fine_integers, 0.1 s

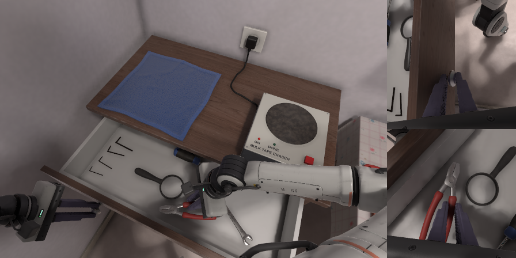R 264 -260 52, 10 33 -94, 97 -22 2, 14. L 349 26 61, 0 -51 -86, -76 56 -33, 18. Camera 120 -206 718, 50 -19 -84, -35 -94 1
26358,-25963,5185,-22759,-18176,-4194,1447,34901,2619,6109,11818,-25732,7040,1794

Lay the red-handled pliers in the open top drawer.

26301,-25804,3624,-22746,-18207,-4360,30,34917,2532,6186,11847,-25714,7286,13
